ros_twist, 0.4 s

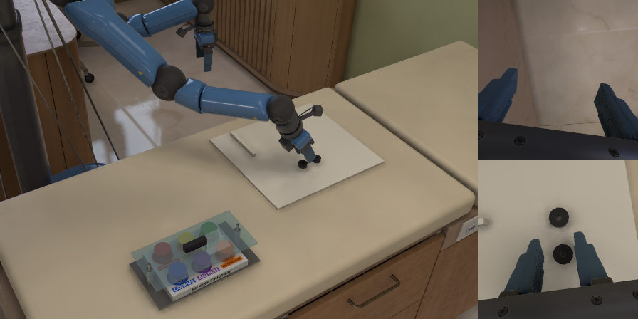R 669 -545 836, 48 15 -87, 30 -96 0, 38. L 530 68 816, 0 0 -100, 0 100 0, 94. Base. Camera 30 -1774 1925, 26 73 -63, 95 -30 4

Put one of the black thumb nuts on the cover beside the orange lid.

right_twist: {linear: {x: -0.005, y: -0.007, z: -0.056}, angular: {x: 0.00, y: 0.00, z: 0.00}}
right_gripper: {position: 0.038}
left_twist: {linear: {x: 0.000, y: 0.000, z: 0.000}, angular: {x: 0.00, y: 0.00, z: 0.00}}
left_gripper: {position: 0.094}
cmd_vel: {linear: {x: 0.000, y: 0.000}, angular: {z: 0.000}}
